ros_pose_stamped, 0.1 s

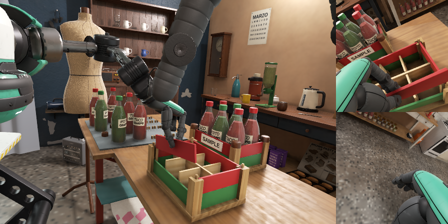R 354 -423 359, 0 1 -100, 94 -35 -1, 96, tips 15 -12 123, 21 106 124, 4 106 125, -13 107 122, -28 104 102. L 469 13 164, 7 -21 -98, -95 -30 0, 2, tips 16 -37 125, 25 -52 126, 6 -55 125, -10 -43 56, -22 -42 51. Base. Camera 262 -520 368, 31 93 -21, 95 -31 6
right_pose: {position: {x: 0.3544, y: -0.4230, z: 0.3593}, orientation: {x: -0.822, y: -0.569, z: -0.001, w: 0.005}}
right_gripper: {position: 0.0960}
right_thumb: {thumb_x: 0.0150, thumb_y: -0.0120, thumb_z: 0.1231}
right_index: {index_x: 0.0211, index_y: 0.1057, index_z: 0.1242}
right_middle: {middle_x: 0.0040, middle_y: 0.1062, middle_z: 0.1253}
right_ring: {ring_x: -0.0125, ring_y: 0.1067, ring_z: 0.1216}
right_little: {little_x: -0.0282, little_y: 0.1044, little_z: 0.1022}
left_pose: {position: {x: 0.4689, y: 0.0131, z: 0.1636}, orientation: {x: 0.800, y: -0.589, z: 0.089, w: 0.065}}
left_gripper: {position: 0.0016}
left_thumb: {thumb_x: 0.0164, thumb_y: -0.0368, thumb_z: 0.1248}
left_index: {index_x: 0.0246, index_y: -0.0519, index_z: 0.1262}
left_middle: {middle_x: 0.0059, middle_y: -0.0549, middle_z: 0.1248}
left_ring: {ring_x: -0.0103, ring_y: -0.0431, ring_z: 0.0561}
left_little: {little_x: -0.0220, little_y: -0.0416, little_z: 0.0512}
base: {forward: 0.0000, left: 0.0000, turn_left: 0.000}

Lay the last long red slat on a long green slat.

right_pose: {position: {x: 0.3544, y: -0.4232, z: 0.3592}, orientation: {x: -0.822, y: -0.569, z: -0.001, w: 0.005}}
right_thumb: {thumb_x: 0.0149, thumb_y: -0.0119, thumb_z: 0.1231}
right_index: {index_x: 0.0211, index_y: 0.1056, index_z: 0.1243}
right_middle: {middle_x: 0.0039, middle_y: 0.1062, middle_z: 0.1253}
right_ring: {ring_x: -0.0126, ring_y: 0.1067, ring_z: 0.1216}
left_pose: {position: {x: 0.4693, y: 0.0129, z: 0.1641}, orientation: {x: 0.805, y: -0.588, z: 0.070, w: 0.046}}
left_gripper: {position: 0.0000}
left_thumb: {thumb_x: 0.0144, thumb_y: -0.0518, thumb_z: 0.1198}
left_index: {index_x: 0.0235, index_y: -0.0482, index_z: 0.1249}
left_middle: {middle_x: 0.0059, middle_y: -0.0492, middle_z: 0.1223}
left_ring: {ring_x: -0.0107, ring_y: -0.0427, ring_z: 0.0556}
left_little: {little_x: -0.0216, little_y: -0.0416, little_z: 0.0512}
base: {forward: 0.0000, left: -0.0001, turn_left: 0.000}
